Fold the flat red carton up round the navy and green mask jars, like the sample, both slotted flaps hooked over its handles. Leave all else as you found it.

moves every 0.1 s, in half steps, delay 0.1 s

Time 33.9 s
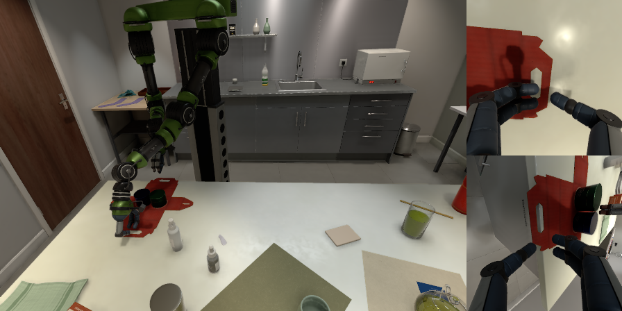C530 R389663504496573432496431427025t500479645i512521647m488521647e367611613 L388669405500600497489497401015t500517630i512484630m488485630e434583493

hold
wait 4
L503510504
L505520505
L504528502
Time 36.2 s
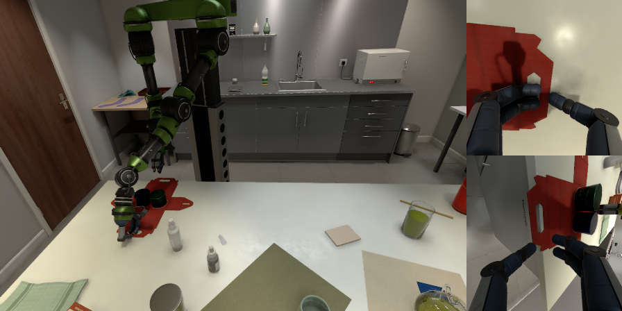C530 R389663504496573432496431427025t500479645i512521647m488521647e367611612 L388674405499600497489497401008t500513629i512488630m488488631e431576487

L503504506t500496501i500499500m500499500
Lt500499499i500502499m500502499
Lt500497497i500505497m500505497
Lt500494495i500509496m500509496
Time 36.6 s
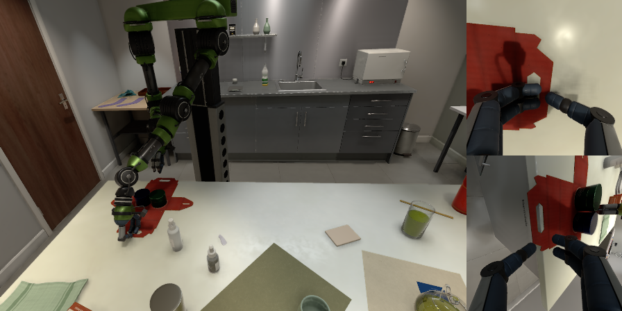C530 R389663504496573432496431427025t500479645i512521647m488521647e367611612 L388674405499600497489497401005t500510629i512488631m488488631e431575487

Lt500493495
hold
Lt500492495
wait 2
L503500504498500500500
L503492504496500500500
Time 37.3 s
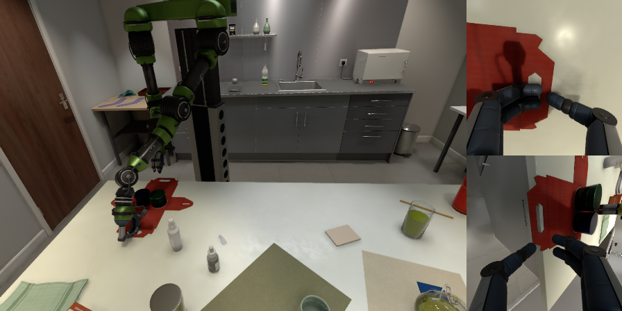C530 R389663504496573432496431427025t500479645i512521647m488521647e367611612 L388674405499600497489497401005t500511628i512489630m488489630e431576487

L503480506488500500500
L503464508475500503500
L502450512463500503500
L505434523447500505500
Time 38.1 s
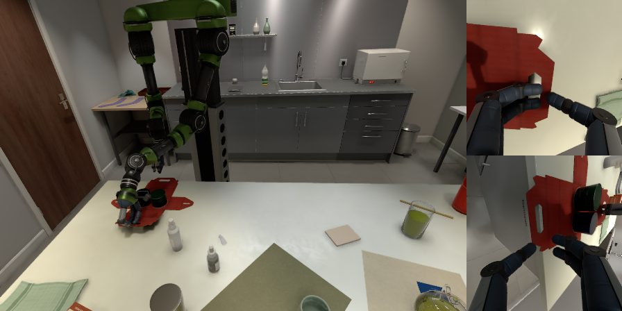C530 R389663504496573432496431427025t500479645i512521647m488521647e367611613 L389660409496589455491455411005t500512628i512489631m488489631e447604520

L505422571420502508500
L503434571427502507500
L503446569437502506500
L500464550455502504500
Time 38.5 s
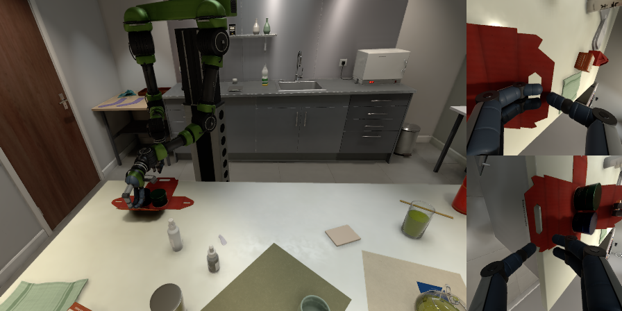C530 R389663504496573432496431427025t500479645i512521647m488521647e367611612 L390647418493563422494422438005t500512628i512489631m488489631e456609534

hold
hold
hold
hold
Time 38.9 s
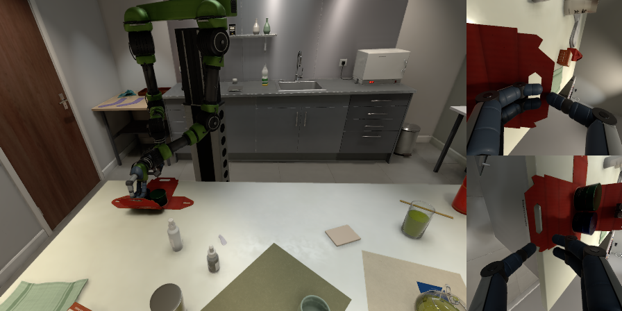C530 R389663504496573432496431427025t500479645i512521647m488521647e367611612 L390644423491550414495414450005t500512628i512489631m488489631e457610537

hold
Lt500494499i500505498m500505498
Lt500507511i500491510m500491510
Lt500533520i500465518m500465518
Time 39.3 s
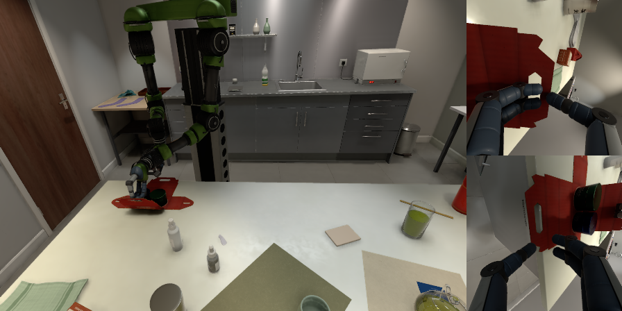C530 R389663504496573432496431427025t500479645i512521647m488521647e367611612 L390644423491550414495414450006t500511631i512488633m488488633e457610537

Lt500556517i500449516m500449516
Lt500552506i500452506m500452506
Lt500532498
Li500486497m500485497
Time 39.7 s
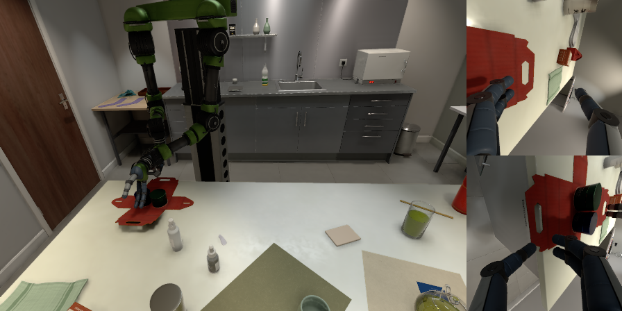C530 R389663504496573432496431427025t500479645i512521647m488521647e367611612 L390644423491550414495414450116t500568647i512435649m488435649e457610537

Lt500507498i500491498m500491498
hold
R502508502494500499500 L505504495512500500500t500493499i500507499m500507499
R502526502486498500500 L508516481537498497500t500488500i500511500m500511500
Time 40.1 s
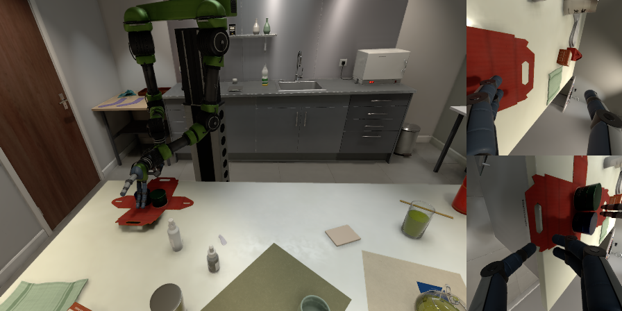C530 R389663504496572431496431428025t500479645i512521647m488521647e367611613 L390644423491551415495414449126t500573646i512429647m488429647e457610537

R501540504478498501500 L512526467559498495500t500489500i500511500m500510500
R500542502476498501500 L513530461571500493500t500489499i500510499m500510499
R498538498478500501500 L515530462575502493500t500489500i500511500m500510500
R499532492482500500500 L519532464579502494500t500490500i500510500m500510500
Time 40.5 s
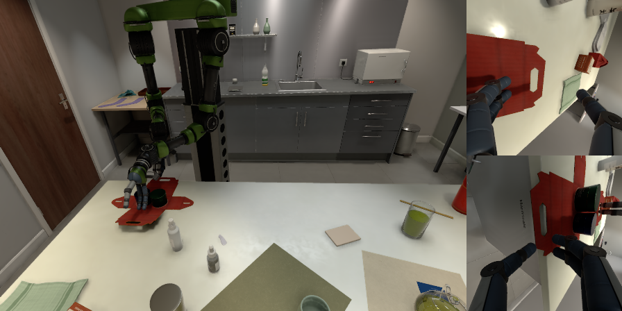C530 R389669503496564423497423436025t500479645i512521647m488521647e365610617 L393650417495577437493437423096t500557645i512444647m488444647e454608530

R498520482484500500500 L527540465592502493500t500496500i500502500m500502500
R499502474486500500500 L530546469600502492500t500491500i500506500m500506500
R499476476488500500500 L531544478604504493500t500499500i500501500m500500499
R500456484 L526538485601504495500t500493500i500506500m500506500
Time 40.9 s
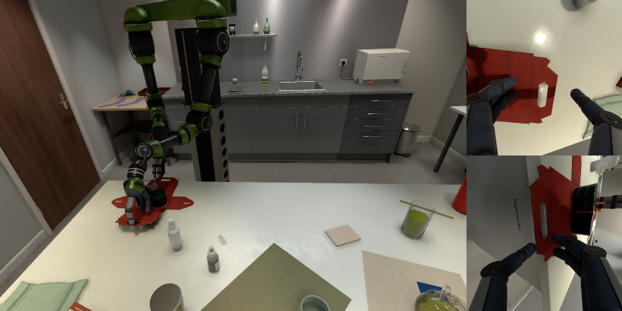C530 R388670500496557418497418443025t500479645i512521647m488521647e365610617 L397658413500599483492483402082t500549646i512450647m488449647e446600512

R499442490492500501500 L521528497587502495500t500502500i500500499m500501500
R499436492492500501500 L516520504571502495500i500499500
R499432490490500501500 L512514514559500495500t500504500i500498500m500499500
R499422480488498500500 L509508525547500498500
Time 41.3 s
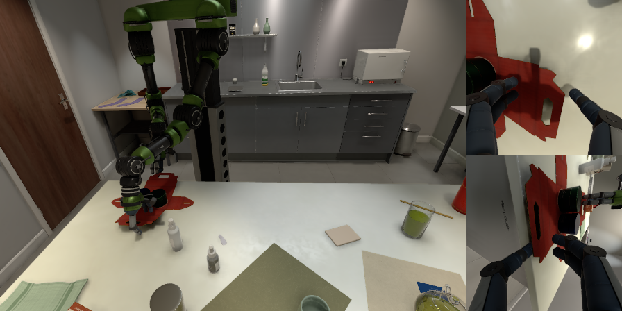C530 R388661498496554416498416446025t500478645i512521647m488521647e365609618 L400662413503596527491527404082t500550646i512450647m488451647e439583490

R498410468486496500500 L508498535536500499500
R496404451482492500500 L507482541524500499500
R496406437478490499500 L505460539518500498500
R493416425476488499500 L505440541516500498500
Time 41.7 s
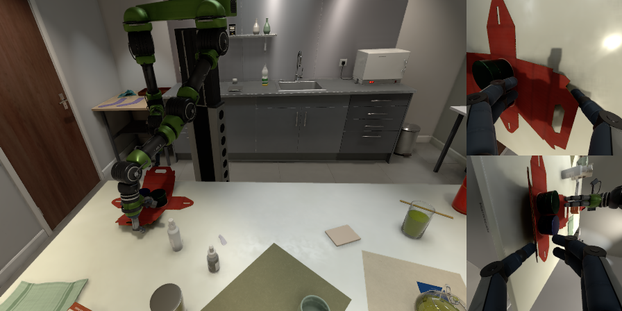C530 R387647491499546411499411454025t500478645i512521647m488521647e367610616 L401661418504590543491543410084t500551646i512450647m488450647e438577485

R493426412478484499500t500501500 L504426545516500498500
R490442404482482500500 L505420553518500498500
R488458400484478500500 L506418561518500498500
R488474402490476499500 L507422569516500498500
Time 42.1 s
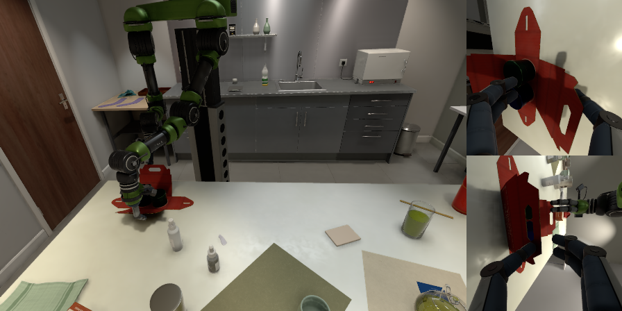C530 R386636476508536407503407464025t500478645i512521647m488521647e370612606 L402649426505586551492551414084t500551646i512450647m488450647e440583490

R490488406498476500500 L507430575512500498500
R492496418504476500500 L508442580508500499500
R494502433508480503500 L510454584
R496502455508486503500 L510466582502500500500
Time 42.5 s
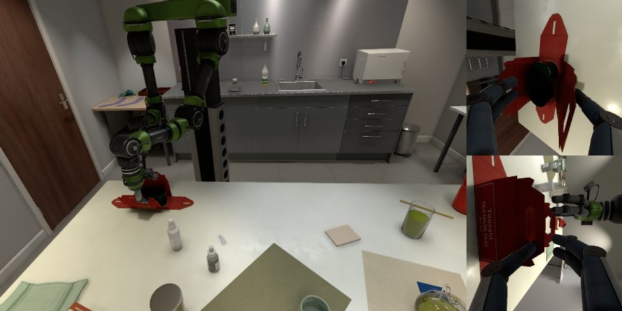C530 R385635461520536409508407464025t500479645i512521647m488521647e372612592 L403639438505584555492555417084t500552646i512450647m488450647e443591498

L508480580496500500500t500499500
L507500571471500502500
Rt500500501 L506518561441500505500
L506530549419500506500
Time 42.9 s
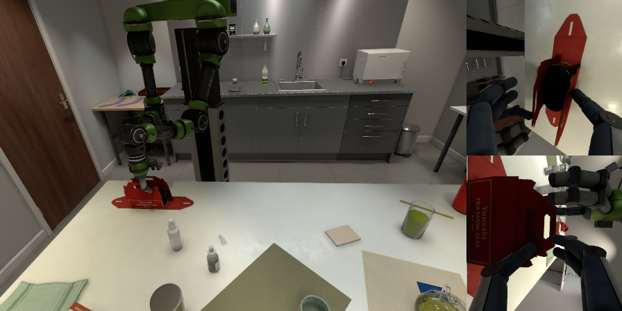C530 R384636458523539411510408462024t500479646i512521647m488521647e372611587 L404639450504592538491539408084t500551646i512450647m488450647e448601512

L507534537412500507500
L507526523429502507500
L504518513453502504500
Rt500499499
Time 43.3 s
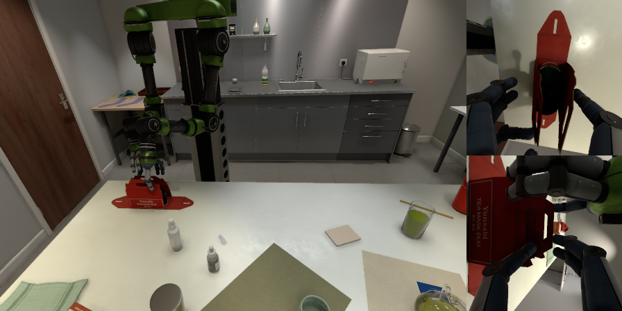C530 R384635459523539411510408463024t500479646i512521647m488521647e372611587 L405643453500600502490502401084t500551646i512450647m488450647e458610533

Lt500499500
hold
hold
hold
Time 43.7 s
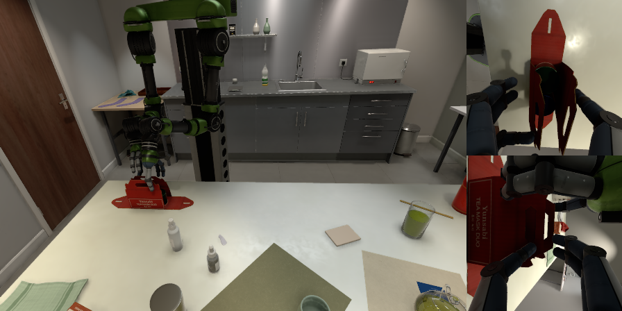C530 R384636458523539411510408462025t500479645i512521647m488521647e372611587 L405643452500600500490500400083t500551646i512450647m488450647e459610535

hold
R502498502
L500500502
R504498500 L500502502t500499499
Rt500500501
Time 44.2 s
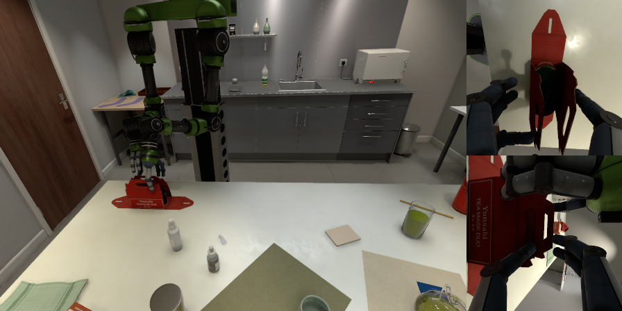C530 R384636458523539411510408462025t500478645i512521647m488521647e372611587 L405643452500600500490500400083t500551646i512450647m488450647e459610535

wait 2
Lt500500501
hold
Lt500498501i500503500m500503500
Lt500499500i500512500m500511500
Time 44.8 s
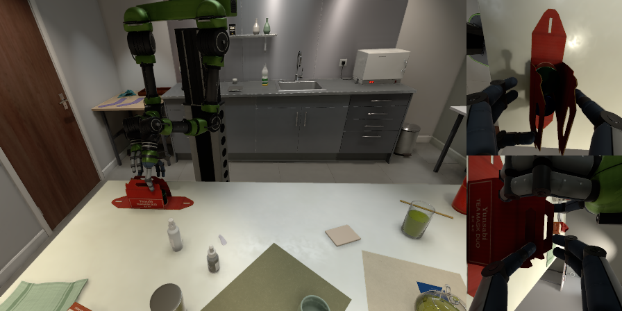C530 R385635458523539411510408462025t500478646i512521647m488521647e372611587 L405644453500600500490500400083t500551645i512450647m488450647e459610535

Rt500500499 Lm500512500
R501500506 L500500502i500512500m500512500
R501500510 Li500512500m500512500
R501498520 L500502504i500512500m500512500
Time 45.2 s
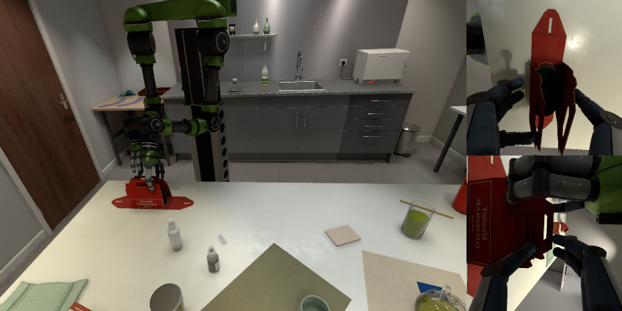C530 R385635459523539411510408462025t500478645i512521647m488521647e372611587 L405644453500600500490501400070t500550645i512463647m488463647e459610535

R502498529 L500502504i500512500m500512500
R501498538 L500504504t500498500i500500499m500500499
R498498544 L500504502t500492500i500501499m500501499
R488498547 L500506502t500486500i500504498m500504498
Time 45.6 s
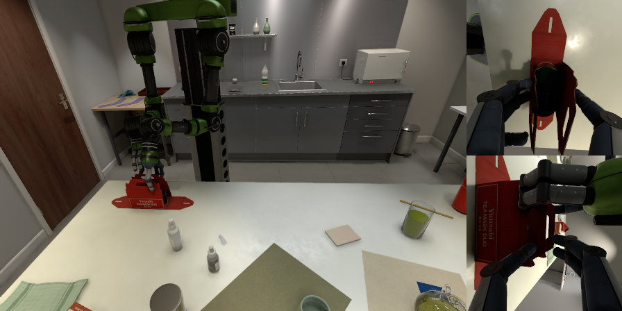C530 R385635463523539411510408462025t500478645i512521647m488521647e372612592 L405644453500600500490500400060t500549645i512472646m488472646e459610535

R476496545 Lt500482499i500509498m500509498
R461494539 L502506502t500487499m500508498
R451492534 Lt500486497i500514497m500514497
R459492523 L502504502t500488497i500514497m500514497
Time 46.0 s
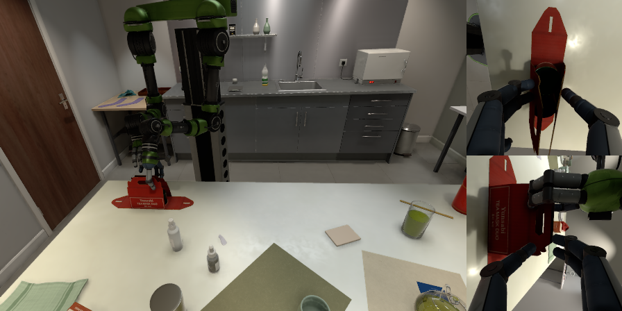C530 R381635470523539411510408462025t500478645i512521647m488521647e371612599 L405645453500600501490501401037t500533645i512479645m488479645e459610535

R474494513 Lt500489498i500513498m500513498
Lt500490498i500510498m500510498
Lt500489498i500509498m500509498
Lt500489498i500509498m500509498
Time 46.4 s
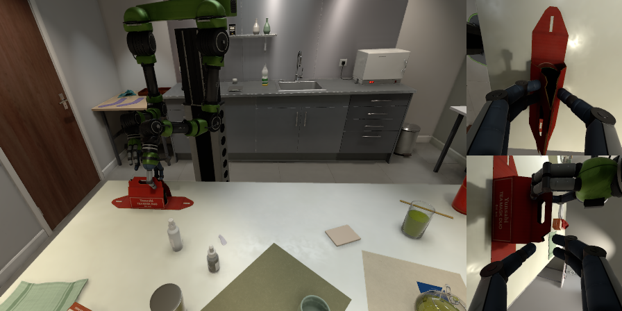C530 R377634472523539411510408462025t500478645i512521647m488521647e372612600 L405646453500600501490501400022t500527644i512488644m488488644e459610535

Lt500489498i500509498m500509498
Li500510498m500510498
L500496502t500492498i500508498m500508498
L500494500t500495499i500505499m500505499
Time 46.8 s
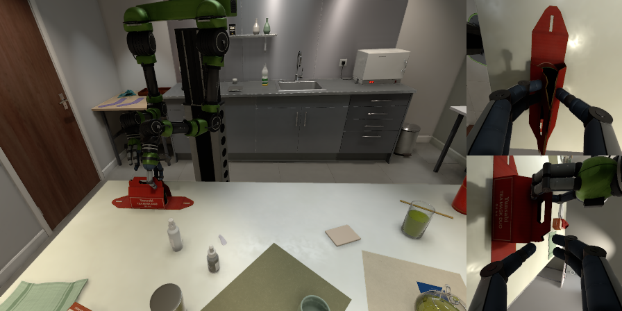C530 R377634472523539411510408462025t500478645i512521647m488521647e372612600 L405646453500600501490501401017t500525644i512490645m488490645e459610535

Lt500498500i500503499m500503499
Lt500500501i500501500m500502500
L502496502i500501500m500501500
Lt500499500i500501500m500501500
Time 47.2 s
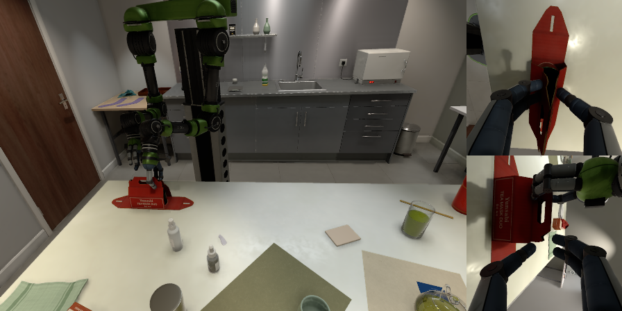C530 R377634472523539411510408462025t500478645i512521647m488521647e372612600 L405646452500600501490501401021t500528645i512489646m488489646e459610535

Lt500499499i500501499m500501499
Li500501499
Lt500499500i500501500
Li500501500m500501500
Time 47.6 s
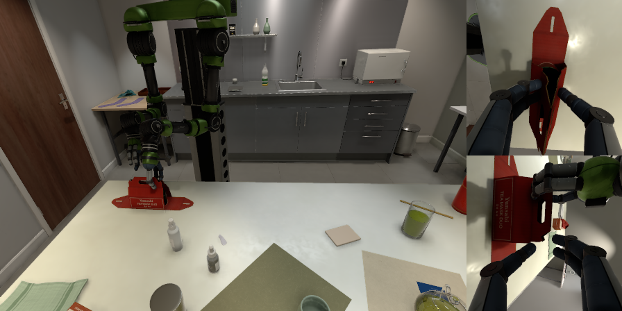C530 R377634472523539411510408462025t500478645i512521647m488521647e372612600 L405646453500600501490501401025t500530645i512488646m488488646e459610535

R500500504500498500500 Lt500498500
R484506512503488508500 Lt500492498i500505498m500505498
R465516522506476517500 L500502502500502500500t500486496i500509496m500510496
R449522524509466523500 Lt500483495i500512495m500513495
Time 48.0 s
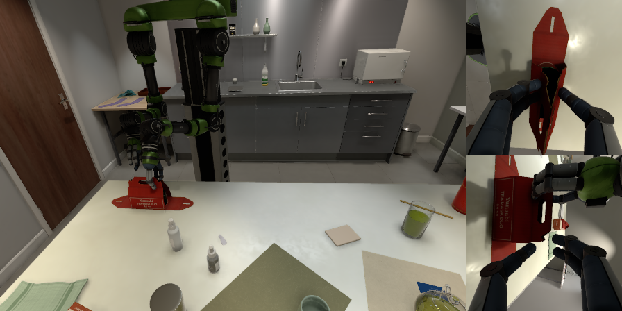C530 R376635472525540412513408462025t500478645i512521647m488521647e372612600 L405645453500600500490501401023t500529645i512488646m488488646e459610535

R439526521513460526500 L501502504
R436526510515456526500 L501502506t500487496i500512495m500512495
R436526498515456524500 Li500511496
R435528488515456522500 L501502504t500489497m500510496
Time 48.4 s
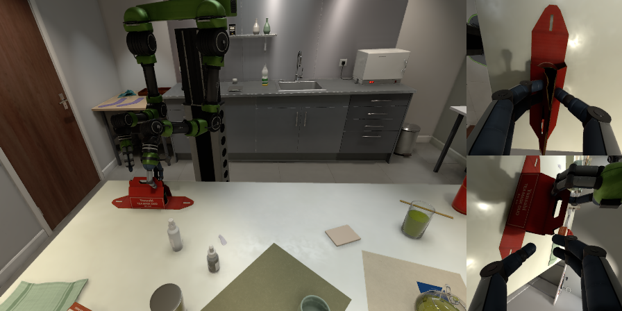C530 R366639475537550422533414461025t500478645i512521647m488521647e370612594 L405646453500600501489501401012t500522644i512493645m488493645e460610536

R436526482515456522500 L502502502t500489497
R436526478516454520500 L502504502t500489497i500509497
R437526476516454518500 L502506502
R439530472518454516500 L501510504
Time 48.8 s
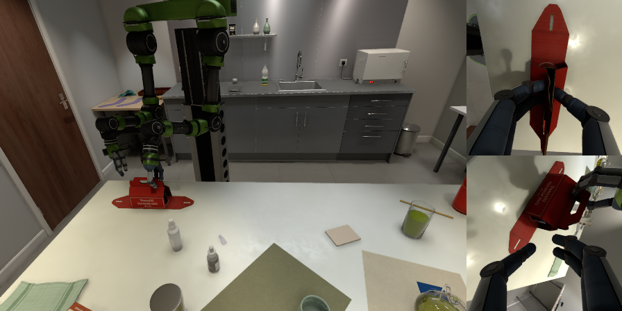C530 R356644473549561437552422465025t500478645i512521647m488521647e365610580 L405647453500600501489501401007t500520644i512495644m488496644e460610536

R443532471518454514500 L500514504t500489497i500509496m500508497
R452538466518452514500 L499520506
R458542463517452512500 L499524506i500508497m500508498
R471548458517452510500 L501526506t500491497
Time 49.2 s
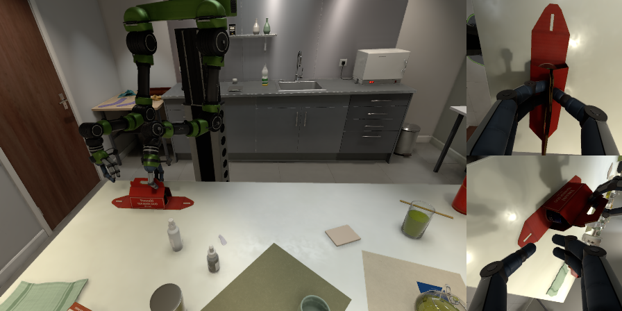C530 R347650468558570458566430474025t500478645i512521647m488521647e358605565 L405650453500600500489500401000t500516643i512500643m488500643e460610537

R481552455519452508500 L501530506i500506498m500506498
R490554452519452506500 L501532506t500493498i500505499m500505499
R494554453518454504500 L501528504t500495499i500504499m500504499
R498542468514466502500 Lt500494498i500505498m500505498
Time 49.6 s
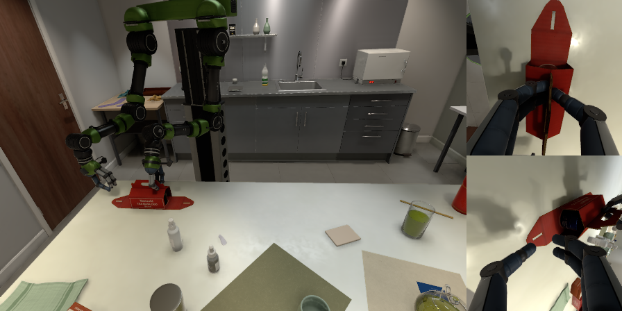C530 R344660460564575485574434488025t500478645i512521647m488521647e352595546 L405653454500600500489500401000t500516643i512499645m488499645e461611537

R500526484508480501500 L500512504500500500500t500493498i500507497m500507497
R502512498 Lt500492498
R501504504 Lt500491497i500509496m500508496
hold
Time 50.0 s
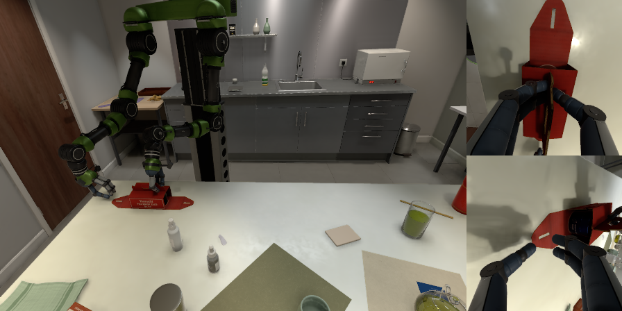C530 R344663458565576493575435492025t500478645i512521647m488521647e350589540 L405654454500600500489500401000t500516643i512499645m488499645e461611538

Lt500490496i500510495m500510495
hold
hold
hold
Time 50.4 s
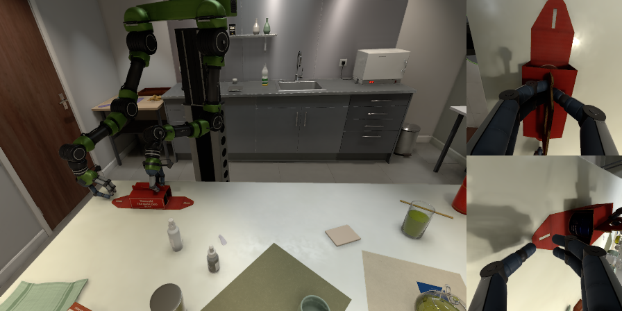C530 R344663458565576493576435492025t500478645i512521647m488521647e350589540 L405654454500600499489499401000t500515643i512499645m488500645e461611538

hold
R500498502
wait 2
R504514499500498500500
R508526497 L500506502500500500500
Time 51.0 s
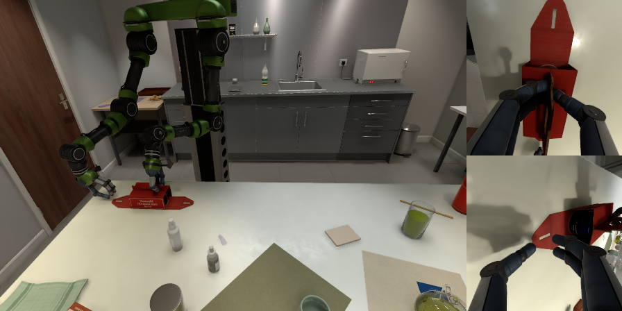C530 R344664458565576493576435492025t500478645i512521647m488521647e350589539 L405654454500600499489499401000t500515643i512499645m488500645e461611538

R515526496 L500506502498500500500
R518516498 L500508502
R518506500 L500508502498500500500
R514500502 L500506502498502502500
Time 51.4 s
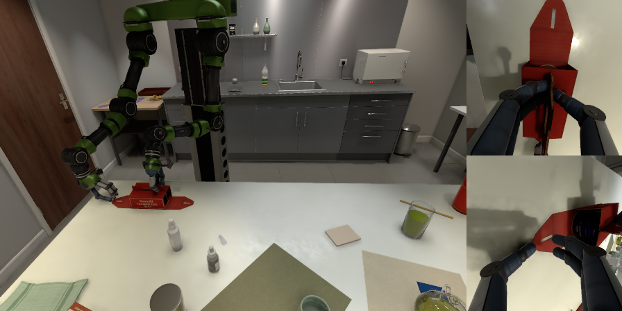C530 R346667457565576494576435492025t500478645i512521647m488521647e351588538 L405654454500600498490498401000t500515643i512499645m488500645e461611538

R508492503499500494500 L500506502
R502484502498500484500t500500501 L500506502498500500500
R500468502497500473500 L500506502498500500500
R500454502496500467500
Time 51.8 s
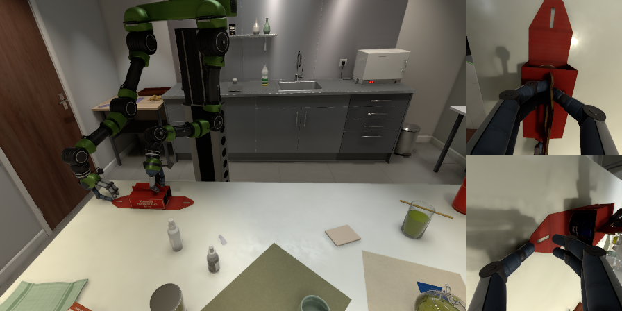C530 R347665457569572493572430493028t500475646i512521647m488521647e350587538 L405655453500600497489497401000t500515643i512500645m488500645e462611539

R508436503493502463500t500504499 Lt500491497
R520424502489502458500t500505499
R534418502485504458500
R548418500483504460500t500503499
